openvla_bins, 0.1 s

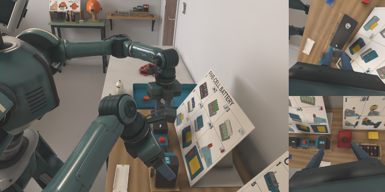R 46 165 573, 48 66 58, 30 49 -81, 88. L 66 59 827, -3 86 51, 95 -13 28, 26. Base. Camera 1511, 4 -86 -51

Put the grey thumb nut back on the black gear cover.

128 128 128 128 128 128 203 127 137 133 128 127 127 0 128 128 128
